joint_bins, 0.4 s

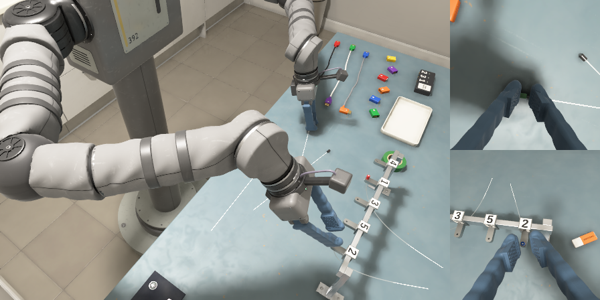R joints 88 45 -84 88 88 -70 -128, 742 -233 196, 62 17 -76, 26 -97 0, 14. L joints 65 40 -75 107 89 -105 -67, 562 172 23, 30 1 -95, 27 -96 7, 12. Camera 718 -556 750, -34 53 -78, 84 55 0

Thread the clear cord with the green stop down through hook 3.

128 128 128 128 128 128 128 29 124 127 128 126 123 132 125 25
